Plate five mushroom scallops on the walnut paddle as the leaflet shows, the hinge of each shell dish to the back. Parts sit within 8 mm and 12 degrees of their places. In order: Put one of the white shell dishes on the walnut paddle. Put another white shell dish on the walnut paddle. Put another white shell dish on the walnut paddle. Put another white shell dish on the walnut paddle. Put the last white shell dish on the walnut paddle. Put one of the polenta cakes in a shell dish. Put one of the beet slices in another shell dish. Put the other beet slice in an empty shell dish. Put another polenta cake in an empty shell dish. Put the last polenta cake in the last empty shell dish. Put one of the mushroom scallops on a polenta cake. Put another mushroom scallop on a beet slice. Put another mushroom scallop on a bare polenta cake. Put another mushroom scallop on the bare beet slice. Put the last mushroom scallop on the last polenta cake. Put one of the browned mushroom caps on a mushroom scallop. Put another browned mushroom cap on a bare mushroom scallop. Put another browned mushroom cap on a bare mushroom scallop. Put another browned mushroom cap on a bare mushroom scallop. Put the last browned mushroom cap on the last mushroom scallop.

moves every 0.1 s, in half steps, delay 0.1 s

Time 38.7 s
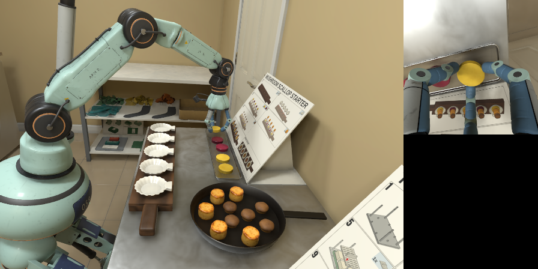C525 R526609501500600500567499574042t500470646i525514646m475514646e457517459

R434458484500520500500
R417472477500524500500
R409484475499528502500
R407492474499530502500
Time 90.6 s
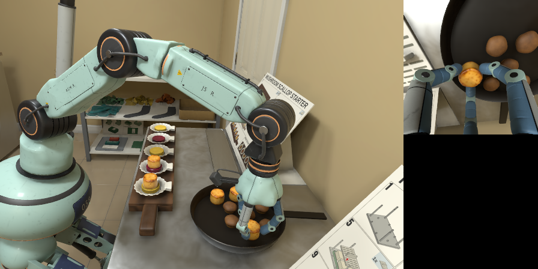C525 R538606359501600500562500579033t500476646i521512647m478512646e464527400

R460454553500504500500
R447470572499506502500
R438484581499508502500
R438494581502510501500
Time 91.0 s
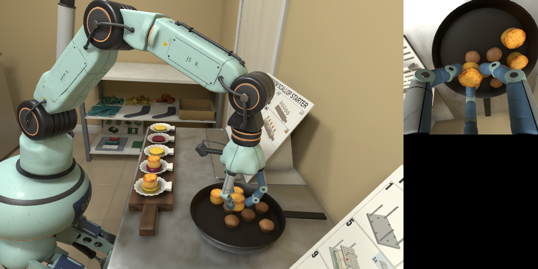C525 R529597371501600499564500577033t500476646i521512647m478512646e456514408

R438498581502510501500
R438498582501510502500
R436498582499512502500
R436498582500512500500
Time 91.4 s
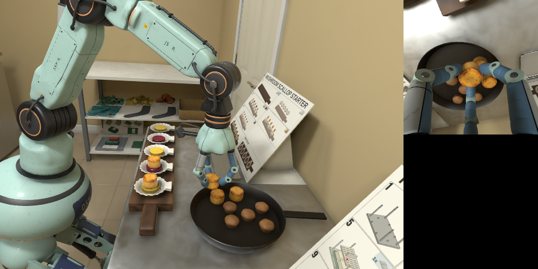C525 R515597390501600500570500571033t500476646i521512647m478512646e443501419

R438498582502512501500
R438498581501512502500
R438498582501512502500
R438498582502510501500
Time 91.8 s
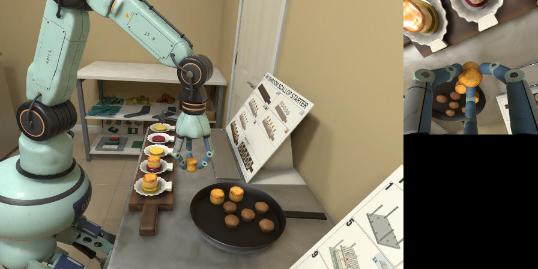C525 R501597408501600499577500564033t500476646i521512647m478512646e429494427

R438498581502510501500
R438498581502508501500
R441498579502506501500
R445498572501506502500
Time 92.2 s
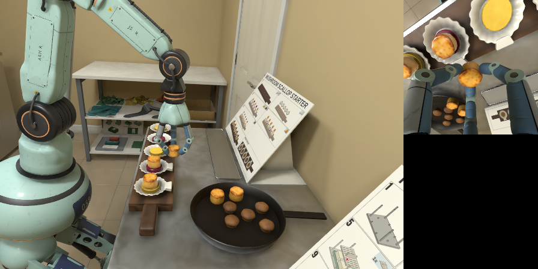C525 R488597426501600499581499559033t500476646i521512647m478512646e415489431

R459498557501506502500
R472498540
R486500519
hold
